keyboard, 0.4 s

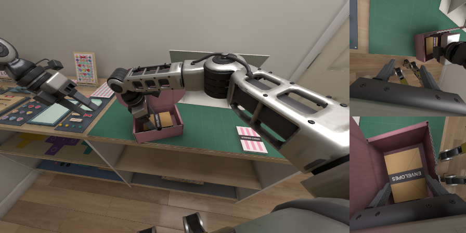R -96 372 349, 33 94 9, 24 1 -97, 88. L -301 266 300, 46 88 11, 88 -44 -18, 66. Base. Head -14 45. Camera 435, 0 71 71, 100 0 0

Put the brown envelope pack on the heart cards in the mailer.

R> f12 x3
